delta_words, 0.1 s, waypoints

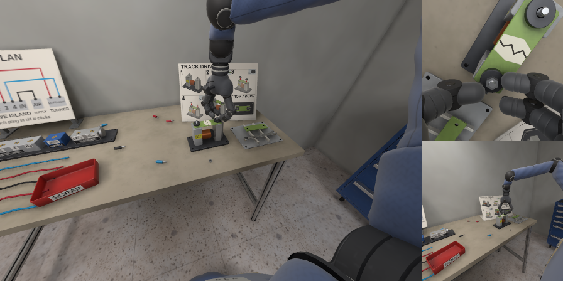R 30 315 525, 0 100 0, -73 0 68, 16, tips 0 -20 159, 15 18 160, -15 19 160. Base. Head -14 40. Camera 432, 0 65 76, 100 0 0

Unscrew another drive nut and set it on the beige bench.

R right 0 tipaway 0 close 6t500503500i500496500m500496500 B500500500 E503500
